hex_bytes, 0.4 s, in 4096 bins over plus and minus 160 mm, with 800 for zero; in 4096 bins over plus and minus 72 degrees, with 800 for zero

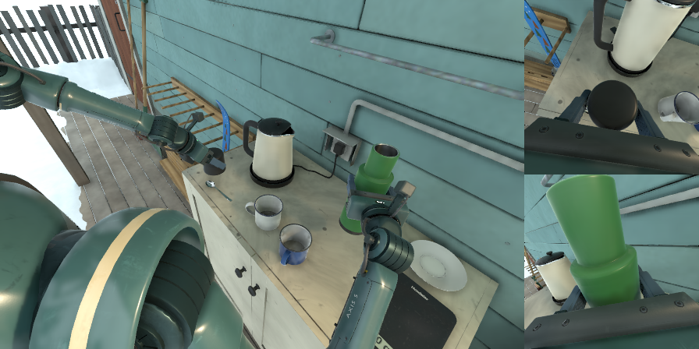R 270 390 420, 22 14 97, 98 0 -22, 72. L -145 477 613, 47 77 43, 67 1 -74, 73. Camera 625, 2 66 75, 100 -2 0

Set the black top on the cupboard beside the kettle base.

505A9086574180281970A7DB748CAA7D37F88356D7
